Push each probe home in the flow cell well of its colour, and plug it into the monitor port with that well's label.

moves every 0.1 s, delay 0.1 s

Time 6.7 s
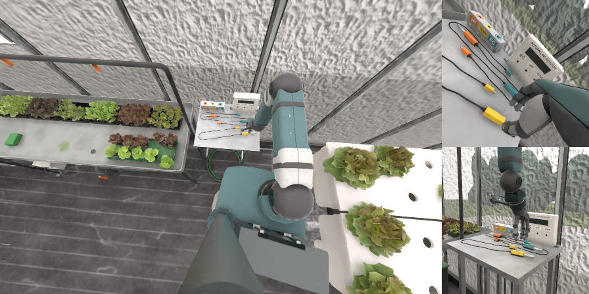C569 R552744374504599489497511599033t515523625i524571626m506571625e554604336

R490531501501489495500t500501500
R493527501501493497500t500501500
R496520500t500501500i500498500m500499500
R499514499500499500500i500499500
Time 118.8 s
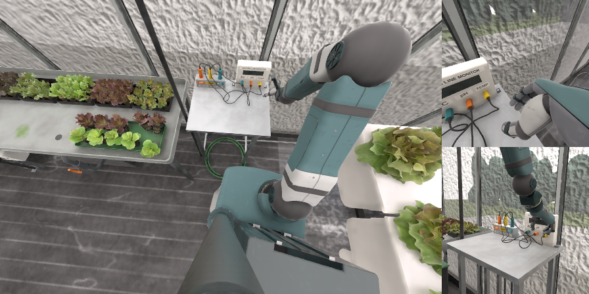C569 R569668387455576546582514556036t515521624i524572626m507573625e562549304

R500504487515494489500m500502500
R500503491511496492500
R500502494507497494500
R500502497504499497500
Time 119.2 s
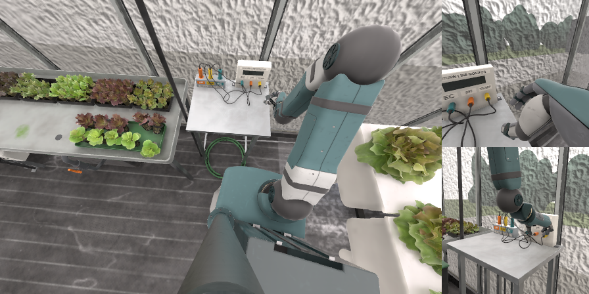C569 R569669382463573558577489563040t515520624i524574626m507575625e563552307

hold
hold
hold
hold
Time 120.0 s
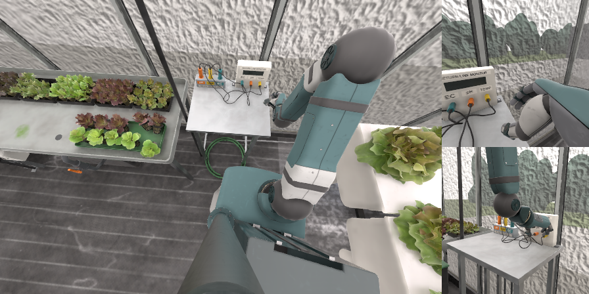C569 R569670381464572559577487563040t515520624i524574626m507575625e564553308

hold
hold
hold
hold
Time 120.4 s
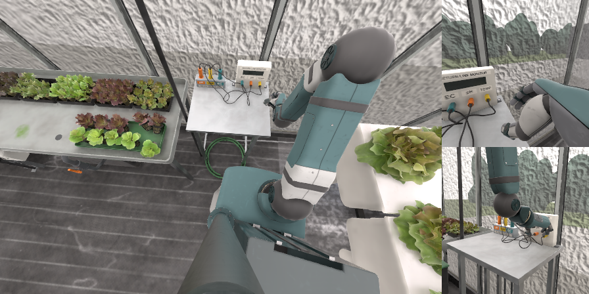C569 R569670381464572559577487563040t515520624i524574626m507575625e564553308

done
